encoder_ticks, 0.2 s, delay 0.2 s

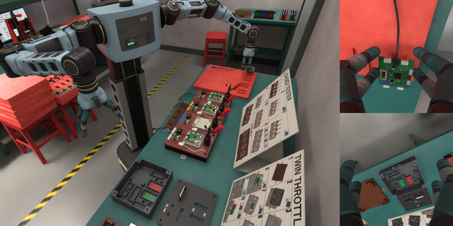R joints 80 79 -72 113 -89 98 123, 418 -358 258, 0 0 -100, 0 100 0, 112, tips 19 -66 131, 19 66 131, -19 66 131, -19 -66 131. L joints 52 89 -84 61 109 -62 -93, 324 667 70, 3 -4 -100, -49 87 -5, 46, tips 19 32 131, 19 -31 131, -19 -34 131, -19 33 131. Torso joints 756. Base. Camera 981 -472 707, -62 46 -64, 62 78 -5
2955,2950,1223,3329,1037,3158,3450,112,19,-66,131,19,66,131,-19,66,131,-19,-66,131,2645,3061,1092,2747,3289,1339,986,46,19,32,131,19,-31,131,-19,-34,131,-19,33,131,756,0,0,2048

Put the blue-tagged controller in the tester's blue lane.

2953,2949,1222,3329,1036,3156,3449,112,19,-66,131,19,66,131,-19,66,131,-19,-66,131,2751,3265,1128,3101,3193,1232,1183,47,19,32,131,19,-31,131,-19,-27,130,-19,27,130,757,0,0,2048
